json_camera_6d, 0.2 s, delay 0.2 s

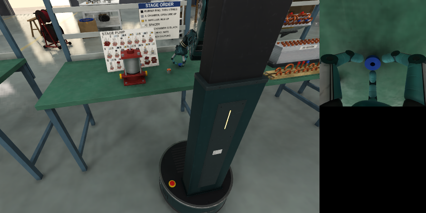R 169 -338 1293, 2 79 62, 96 15 -23, 47, tips 0 -32 137, 28 16 136, -27 16 137. Base. Camera 1328, -3 -79 -62
{"arm": {"position": [0.169, -0.338, 1.293], "rotation": [0.269, -0.599, 0.754, 0.963, 0.148, -0.226], "gripper": 0.047, "thumb": [0.000, -0.032, 0.137], "index": [0.028, 0.016, 0.136], "middle": [-0.027, 0.016, 0.137]}, "base": [0.000, 0.000, 0.000]}

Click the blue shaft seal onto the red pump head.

{"arm": {"position": [0.169, -0.338, 1.293], "rotation": [0.269, -0.601, 0.753, 0.963, 0.148, -0.226], "gripper": 0.035, "thumb": [0.000, -0.025, 0.137], "index": [0.022, 0.013, 0.136], "middle": [-0.021, 0.012, 0.137]}, "base": [0.000, 0.000, 0.000]}
